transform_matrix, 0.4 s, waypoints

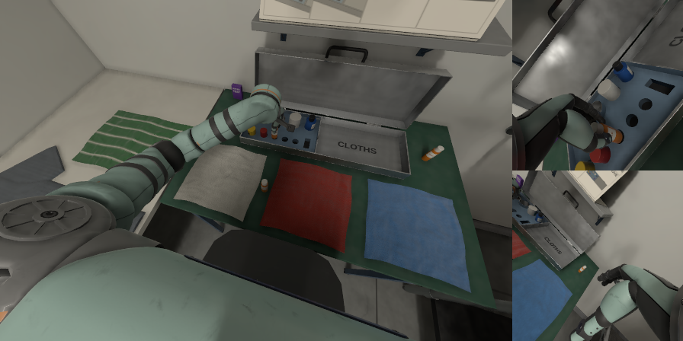R 298 -459 323, 0 0 -100, 100 0 0, 81, tips 13 -10 103, 18 89 104, 3 90 105. L 547 94 76, 0 2 -100, -100 8 0, 16, tips 13 -25 104, 18 -52 105, 3 -54 105. Base. Head 17 54. Camera 128 20 542, 44 17 -88, 29 -96 -4
right matrix: -0.001 1.000 -0.003 0.298 1.000 0.001 0.002 -0.459 0.002 -0.003 -1.000 0.323; gripper: 0.081; thumb: 0.013 -0.010 0.103; index: 0.018 0.089 0.104; middle: 0.003 0.090 0.105
left matrix: -0.083 -0.997 0.000 0.547 -0.996 0.083 0.022 0.094 -0.022 0.001 -1.000 0.076; gripper: 0.016; thumb: 0.013 -0.025 0.104; index: 0.018 -0.052 0.105; middle: 0.003 -0.054 0.105
base: 0.000 0.000 0.000
head: 0.299 0.950

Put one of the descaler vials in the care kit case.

right matrix: -0.001 1.000 -0.002 0.298 1.000 0.001 0.002 -0.459 0.002 -0.002 -1.000 0.323
left matrix: -0.083 -0.997 0.000 0.548 -0.996 0.083 0.024 0.093 -0.024 0.002 -1.000 0.070; gripper: 0.000; thumb: 0.013 -0.031 0.103; index: 0.018 -0.049 0.104; middle: 0.004 -0.050 0.104
head: 0.297 0.950
